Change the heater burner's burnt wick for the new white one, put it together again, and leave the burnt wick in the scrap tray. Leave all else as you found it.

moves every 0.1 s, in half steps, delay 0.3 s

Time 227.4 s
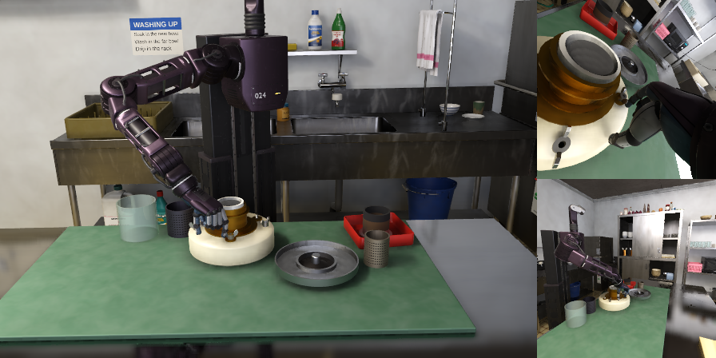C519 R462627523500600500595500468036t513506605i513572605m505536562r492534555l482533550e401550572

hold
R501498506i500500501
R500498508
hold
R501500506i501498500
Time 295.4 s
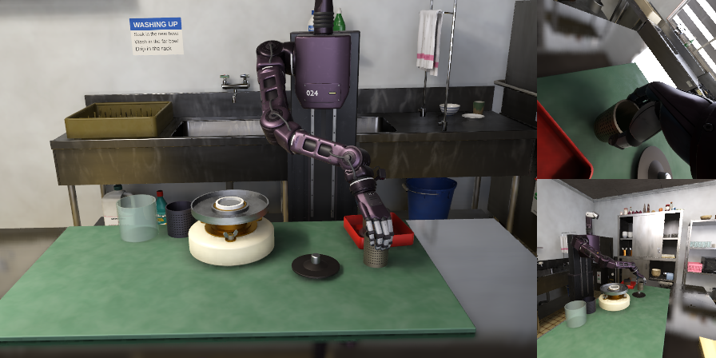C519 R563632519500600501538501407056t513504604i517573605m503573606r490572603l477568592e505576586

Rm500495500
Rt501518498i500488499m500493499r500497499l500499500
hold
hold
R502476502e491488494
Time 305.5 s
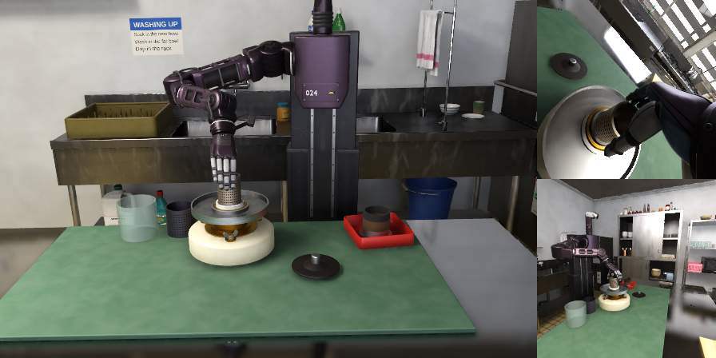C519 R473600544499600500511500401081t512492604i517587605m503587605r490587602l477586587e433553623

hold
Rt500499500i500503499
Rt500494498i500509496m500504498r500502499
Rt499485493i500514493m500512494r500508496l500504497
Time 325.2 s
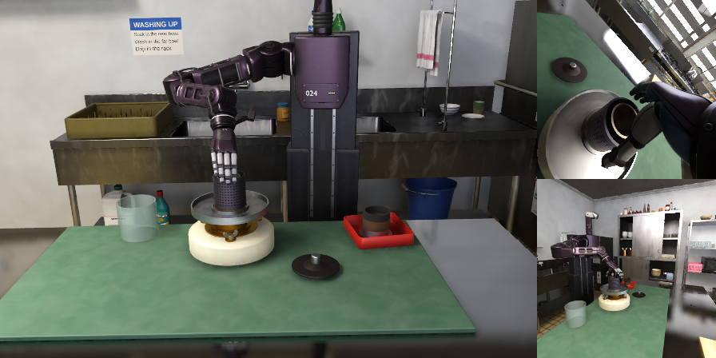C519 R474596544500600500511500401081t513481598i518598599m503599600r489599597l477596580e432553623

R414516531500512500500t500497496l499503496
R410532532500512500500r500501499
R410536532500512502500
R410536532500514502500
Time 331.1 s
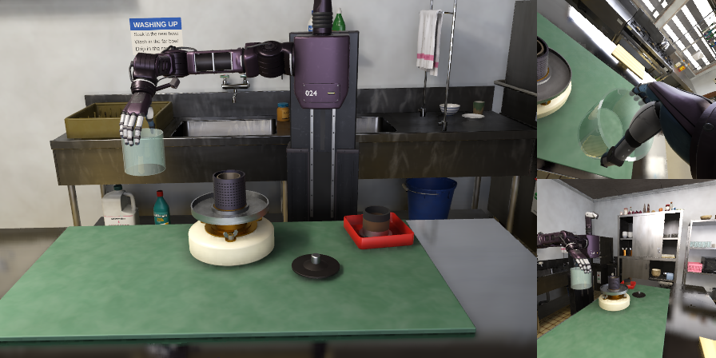C519 R419576563500600500485500401081t513482599i518597599m503598601r489594600l476590584e425538652

R605486465500486500500t496510503i499488504m502489502
R605486465500486500500
R607484465500484500500
R606486467500486500500e521504429
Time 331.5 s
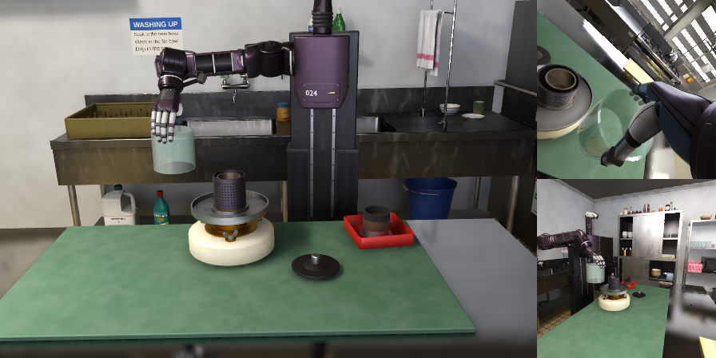C519 R441573555500600500495500400081t514482599i518597599m503598601r489594600l476590584e425540643

R600488468500486500500e522486433
R577500477500490498500e519484450
R548510487500494498500e511496473
R524510495e504504491
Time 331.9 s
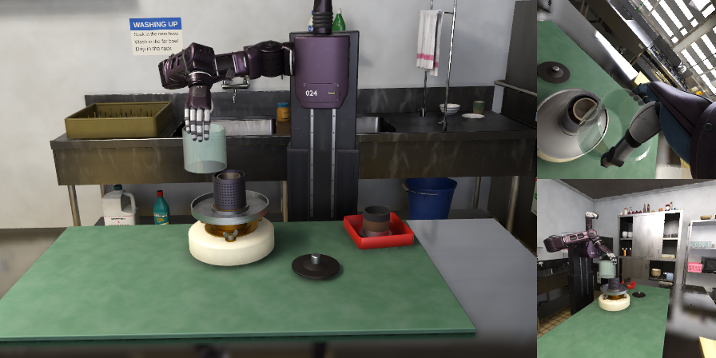C519 R462571548500600500505500400081t513481599i518597599m503597601r489594600l476590584e429543628

R508504500e502504498
Re498498502
Rr500492503
hold
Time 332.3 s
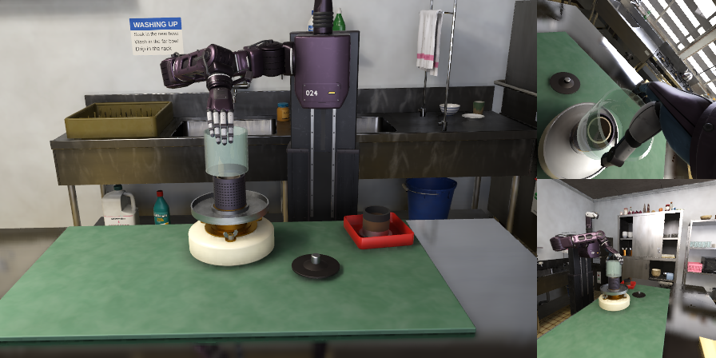C519 R473572544501600501510501401081t513481599i518597599m503597601r489594600l476590584e432541621

hold
R505516503498500500500r501490503
R505536503496500499500
R505552503
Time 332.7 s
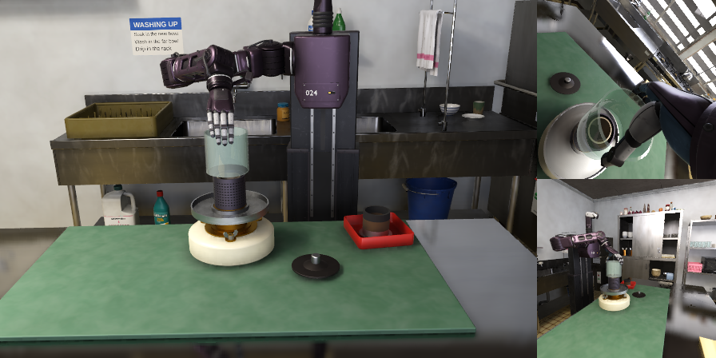C519 R473572544501600500510500401081t513481599i518597599m503597601r489594600l476590584e432541621

R502558502
R504558497504500499500
R505552493506500501500t497511503r501489503
R505544493506500501500
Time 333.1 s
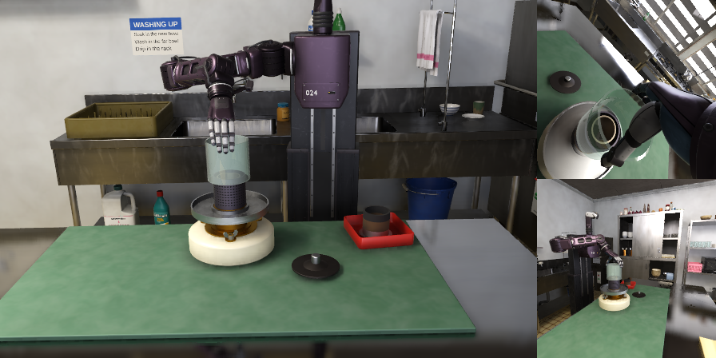C519 R474579544501600499510499401081t513481599i518596599m503597601r489594600l476590584e431544622

R503538493506500501500
R504526497
R502514502
R501506506
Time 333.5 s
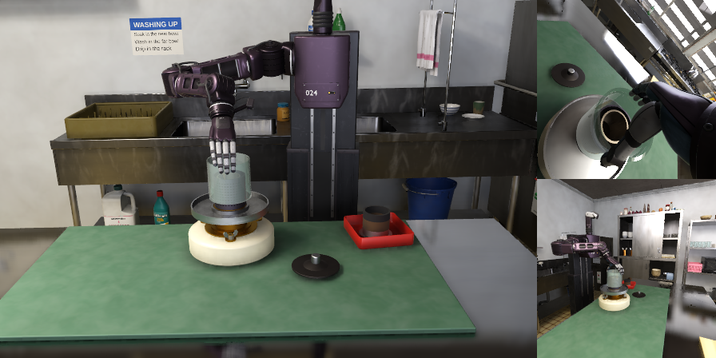C519 R474591543501600502510502401081t514481599i518596599m503597601r489593601l476590584e432548621

R502500508
hold
R503498506
R503502506498500500500
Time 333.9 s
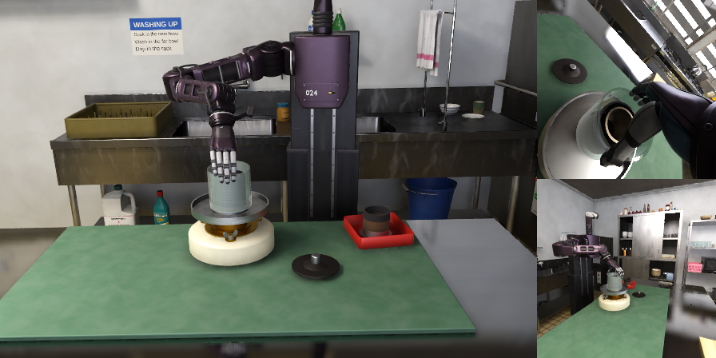C519 R474595543501600504510504401081t514482599i518596599m503597601r489593601l476590584e433550620

R502504508494500501500
R502504508492500500500
R502506508494500499500
R503504504
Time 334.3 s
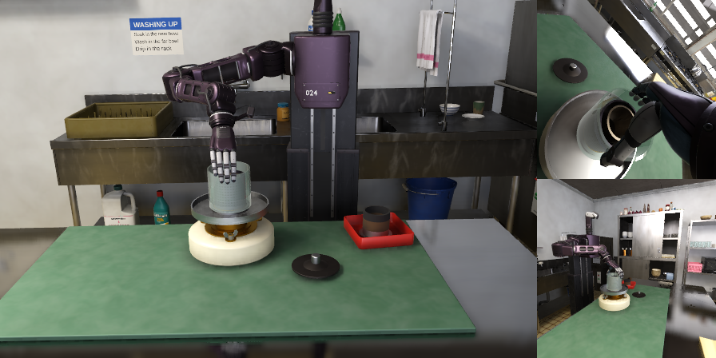C519 R474596543501600503510503401081t514482599i518596599m503597601r489593601l476590584e433550621

R502502502
hold
hold
hold
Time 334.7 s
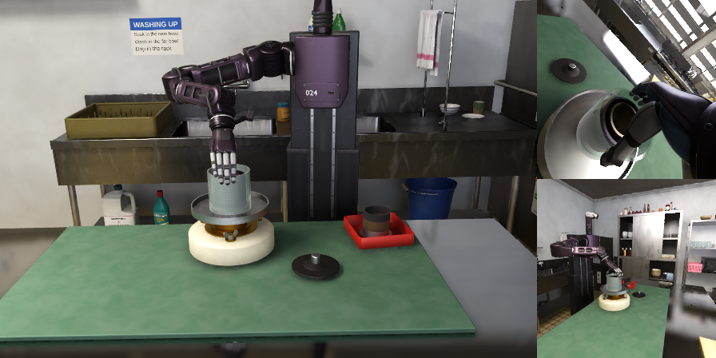C519 R474597544501600499510499401081t514482599i518596599m503597601r489593601l476590584e432551623

R502498502t497506503i500494503m501494502r501494502
Rt501500500i500500501m500500501r500500501
Rt498498499i500502499m500502499r500502499l500502499
Rt500497498i500503497m500504497r500504497l500504497
Rt500492494i500509492m500509492r500516488l499511491
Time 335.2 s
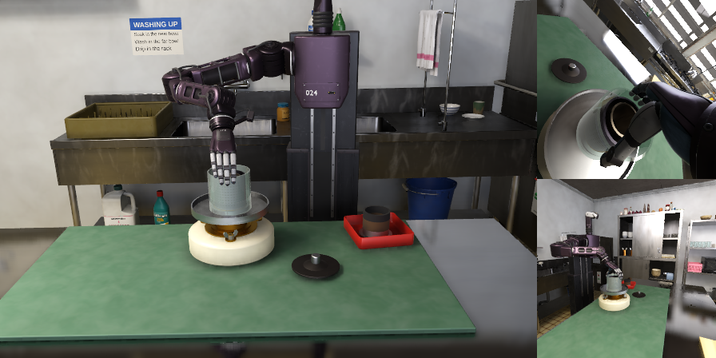C519 R474597544501600499510499401081t514480598i518597599m503597602r489594600l476590584e432551623

Rt497488489i499511491m500513488r500515488l498513487
Rt498491490m500510491r500510492
Rt498496495i499504497m500504496r500504496l499506493
Rt500499499
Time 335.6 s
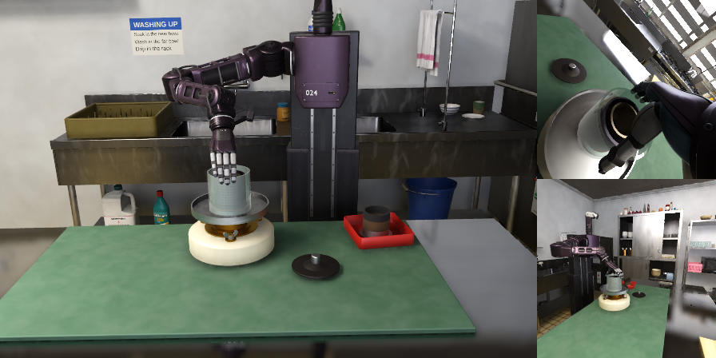C519 R474597544501600499510499401081t515474595i518604594m503604597r489604594l476597578e432551623

Ri500500501
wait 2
R502476500
R506454499t500503503i500492506m500494505r500494505l501495506
R522438490498498500500t500510509i500486510m500488509r500488509l502490510
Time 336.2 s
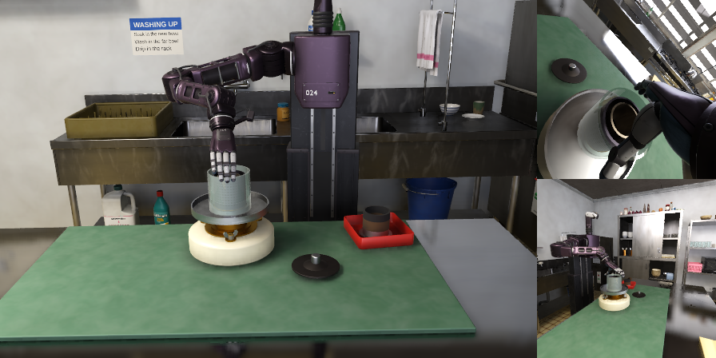C519 R474597544501600499510499401081t513469589i517611590m503611591r489611588l474606569e432551623

R541442478500496500500t500511509i500486510m500488509r500488509
R564474463500494500500t500509507i500487508m500488508r500488508l501491508e527492442
R582510451500492502500t500506503i500487506m500488507r500488507l501491507e541508429
R588532448500492502500t500504502i500487505m500488505r500488505l501489509
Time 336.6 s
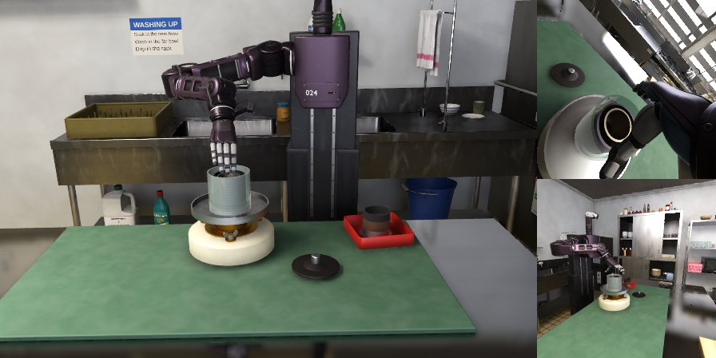C519 R475590543501600498511498401081t513472592i517604595m503606595r489606592l475601574e432549622

R588540450500492502500t500505503i500489503m500488503r500488503l500490507
R588542450500492500500t500506504i500491501m500489501r500489501l500492505
R588542450500494500500t500508504i500488500m500488500r500488500l500494503
R588542450500494500500t500513503i500489500m500488500r500488500l500491504
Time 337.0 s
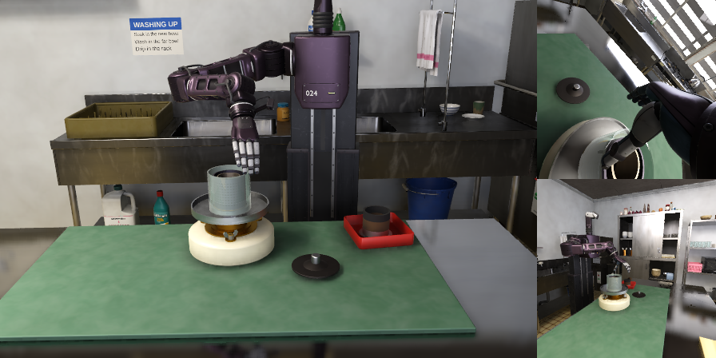C519 R490589534501600499516499401081t513482599i517587604m503590604r489591601l477589584e440550608

R588542450500492500500t500514502i500488500m500488500r500488500l500490503
R588542450498492500500i500493500m500488500r500488500l500491502
R583546453498494502500t500512500i500495500m500495500r500495500l500494500e581514458
R561560468498494502500t500512500i500496500m500495500r500495500l500496500e568522473
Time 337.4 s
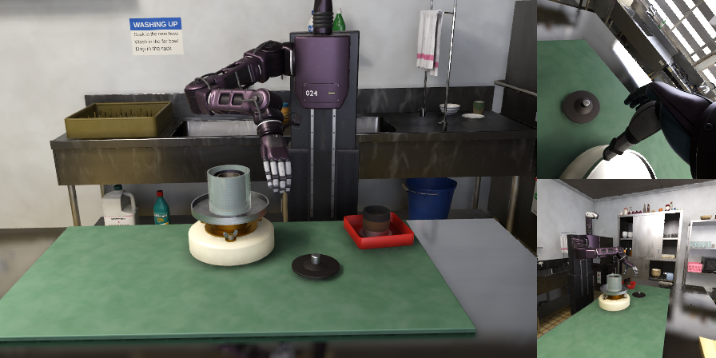C519 R508598523501600501521500402072t512491604i517573605m503576605r489576602l477580590e455556594

R535574481t500513500l500496500e547534491
R513586493t500502500l500496500e529542504
R504586499t501508499i500494499m500496499
R500574502t500502500i500499500m500499500
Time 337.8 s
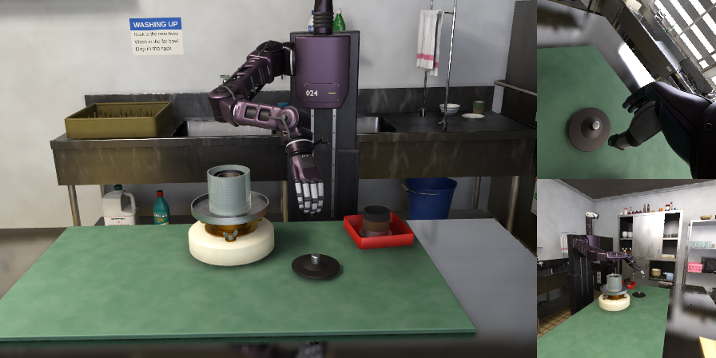C519 R524608514500600501526501403047t513506604i517565605m503566605r489566602l477570592e471560585

R503556504t501511499i500495499m500497499
R503532504t500501500i500503500m500502500
hold
hold
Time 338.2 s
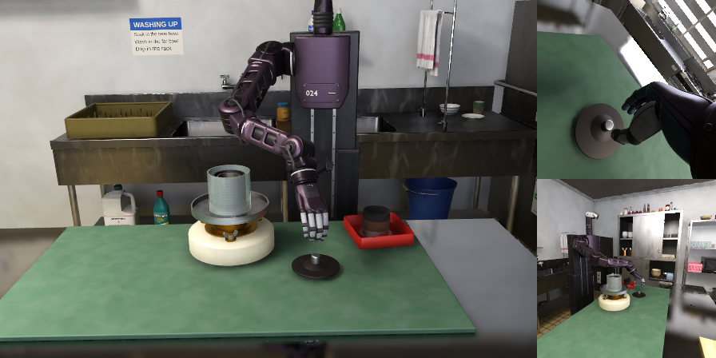C519 R525625513500600501526501404035t513514604i517561605m503562605r489564602l477566592e477568586

hold
hold
hold
R501520496
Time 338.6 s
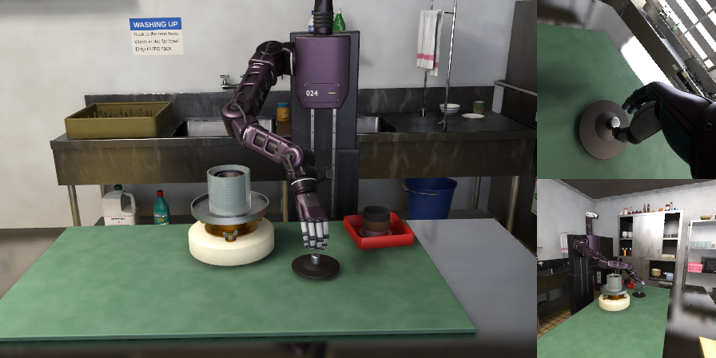C519 R526630513500600500526500404035t513516604i517563605m503564605r489564602l477566592e478570587

R500540492
R501550496
R502544500
R502528502
hold
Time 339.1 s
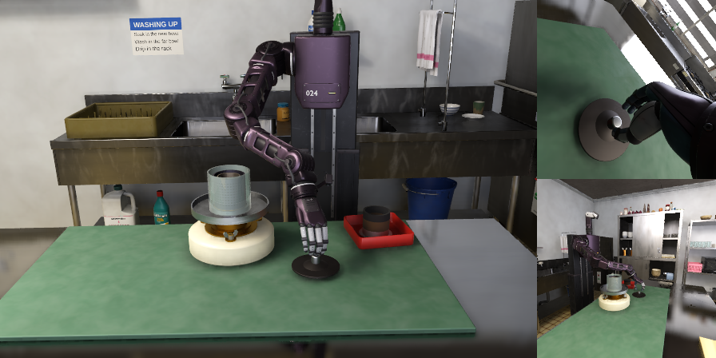C519 R525634512500600500526500404036t513516604i517563605m503564605r489564602l477566592e481572587

R500500502500500500500
Rt500504500i500496500m500496500r500495500l500495500
hold
R502498502i500496500m500496500r500495500l500495500
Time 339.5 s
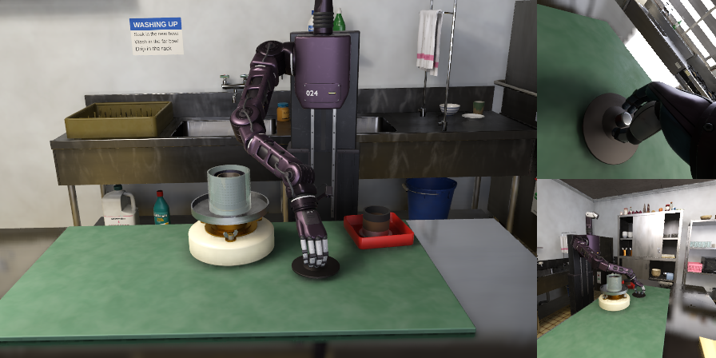C519 R525640512500600500526500404036t513516604i517563605m503564605r489564602l477566592e484575587

Rt500503500i500496500m500496500r500495500l500495500
Rt500503500m500496500r500495500l500495500
Ri500496500m500496500r500495500l500495500
Rt499503500i500496500m500496500r500495500l500495500
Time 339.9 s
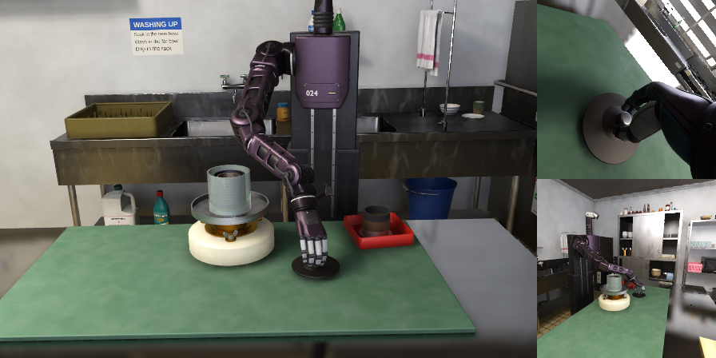C519 R525640512500600500526500404029t513519604i517560605m503560605r489559602l477561592e484575587

Rt499503500m500496500r500495500l500495500
Rt500499500i500496500m500496500r500495500l500495500
Ri500496500m500496500r500494500l500495500
Rm500496500r500494500l500495500
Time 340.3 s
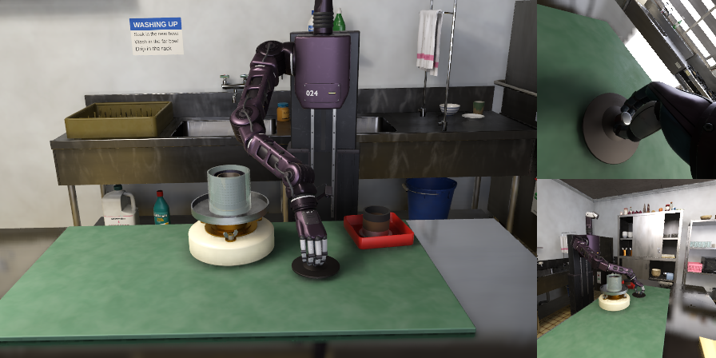C519 R525640512500600500526500404022t513521604i517555605m503556605r489553602l477555592e484575587

Ri500502500m500495500r500494500l500495500
Rm500495500r500495500l500495500
Rt500505500i500498500m500500499r500501500l500500499
Rt500510498i500494499m500500499l500502500
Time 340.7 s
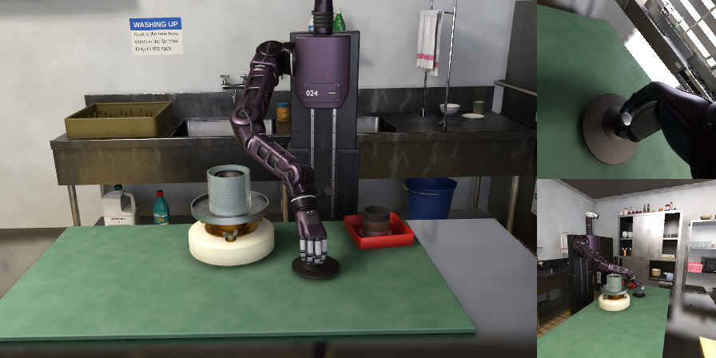C519 R525640512500600500526500404019t513520604i517552605m503551605r489547602l477549592e484575587

Rt501513498i500493499
Ri500494499m500496499r500500499l500500501
Rt500507499i500496499m500496499r500499500
hold
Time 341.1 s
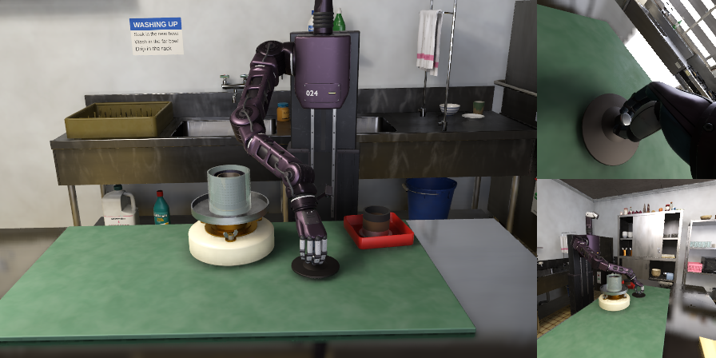C519 R525640512500600500526500404017t513521604i517551605m503550605r489545602l477547591e484575587

hold
R502478502
R502454502
R502428502
R502414502e468460490
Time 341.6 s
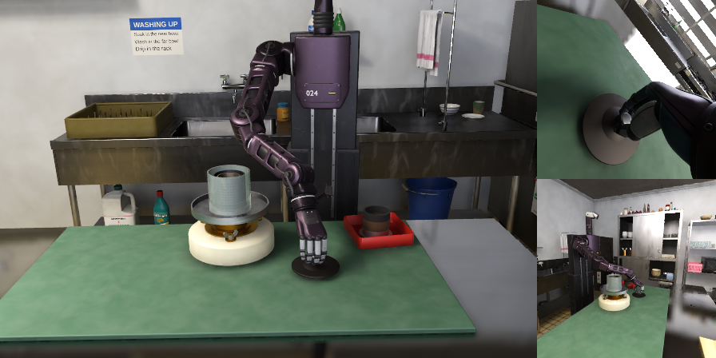C519 R525640512500600501526501404016t513522605i518551605m503550605r489545602l477547592e484575587

R502408502t500509498i500495499m501497499e471454487
R502408502t500510497i500495498e475454488
R502408502i500494498e480456490
R502408502m500496498e484456489
